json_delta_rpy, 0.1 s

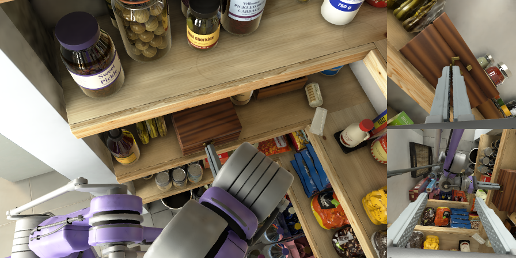R 406 77 357, 0 0 -100, 0 100 0, 80. L 458 297 52, 0 100 0, 51 0 86, 3. Camera 316 17 952, 12 37 -92, 95 -30 0

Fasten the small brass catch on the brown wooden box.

{"left": {"position": {"x": -0.5, "y": 0.0, "z": 2.5}, "rotation": {"roll": 0.0, "pitch": 9.8, "yaw": -0.2}, "grip": 0.00}}
